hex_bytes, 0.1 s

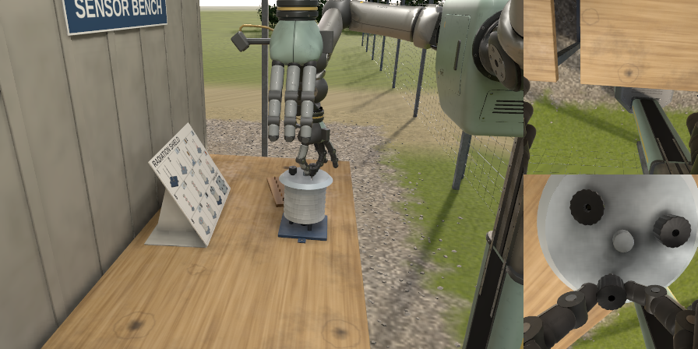R 147 442 1135, 3 100 2, 76 -4 65, 17, tips 0 -18 144, 23 84 143, 0 17 146, -23 79 145. L 51 164 643, 0 100 0, 16 0 99, 126, tips 0 76 145, 23 -74 147, 0 -74 147, -23 -74 147. Base. Camera 660, 0 38 93, 100 0 0

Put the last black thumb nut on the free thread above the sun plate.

7FC7FF817800800800FA3800800800800800800800800800800800800800800800800800800000800800800800800800800800800800800800800800800
